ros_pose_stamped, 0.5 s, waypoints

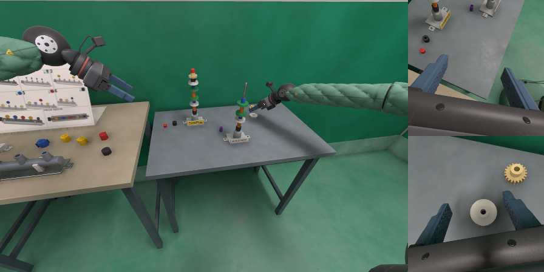R 921 -473 68, 61 37 -71, 51 -86 0, 77. L 687 145 317, 16 -69 -71, -97 -23 0, 80. Camera 145 -17 545, 76 -14 -64, -18 -98 0
right_pose: {position: {x: 0.9210, y: -0.4734, z: 0.0677}, orientation: {x: -0.890, y: -0.245, z: -0.369, w: 0.104}}
right_gripper: {position: 0.0767}
left_pose: {position: {x: 0.6873, y: 0.1448, z: 0.3168}, orientation: {x: 0.724, y: -0.575, z: 0.299, w: 0.237}}
left_gripper: {position: 0.0796}

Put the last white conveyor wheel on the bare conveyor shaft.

right_pose: {position: {x: 0.9260, y: -0.4764, z: 0.0629}, orientation: {x: -0.891, y: -0.242, z: -0.370, w: 0.103}}
left_pose: {position: {x: 0.6876, y: 0.1455, z: 0.3165}, orientation: {x: 0.723, y: -0.575, z: 0.299, w: 0.238}}
